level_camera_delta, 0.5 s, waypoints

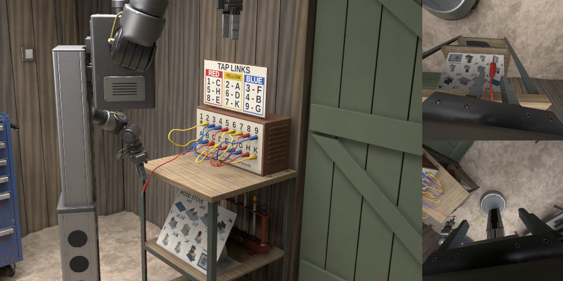R 61 66 1542, 0 100 0, 20 0 -98, 110. L -302 718 2059, 18 97 14, -50 -3 86, 33. Base. Camera 1510, 0 26 97, 100 -2 0

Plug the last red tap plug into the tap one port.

R500501499 L506542506494496500496 B500500500
